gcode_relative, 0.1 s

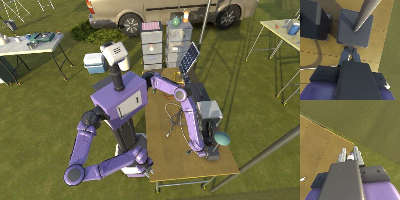R 454 -172 115, 37 -2 -93, -7 -100 0, 24. L 642 216 53, 30 33 -90, 74 -67 0, 15. Base. Camera 676 -331 1154, -48 45 -75, 72 69 -4

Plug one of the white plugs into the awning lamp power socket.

T2 G91 G1 X0.2 Y0.3 Z-0.1 A0.0 B0.0 C0.0 S27.1
M100 (base) -0.2 0.0 0.0
